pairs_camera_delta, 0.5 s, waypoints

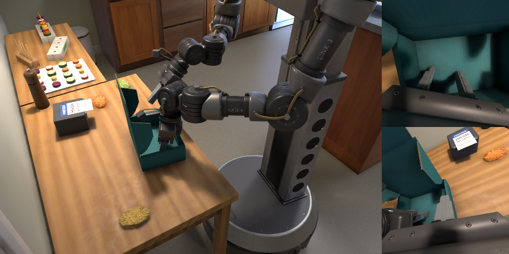R -133 -93 1031, -64 74 20, -32 -49 81, 0. L -94 67 988, -22 75 63, -2 -65 76, 50. Base. Camera 707, -2 -76 -65

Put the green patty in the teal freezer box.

R: position x=-32 y=-71 z=+94 rotation rx=+1.9 ry=+21.0 rz=+1.5 grip=+39 | L: position x=+27 y=-50 z=-61 rotation rx=-3.9 ry=-20.0 rz=-3.5 | base forward=+0 left=+0 turn_left=+0.0
